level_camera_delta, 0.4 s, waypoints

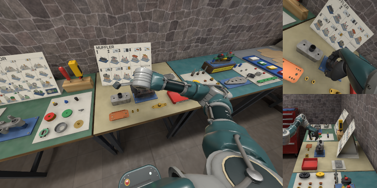R -40 430 379, -1 100 0, -27 0 96, 25, tips 15 27 124, 24 67 125, 6 66 125, -10 40 66, -21 39 59. Base. Head -16 49. Camera 547, 0 75 66, 100 0 0

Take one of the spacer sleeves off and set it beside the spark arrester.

R599470578500500500499t500500500i500500501m500501500r500500501l500500501 B500500500 E500500
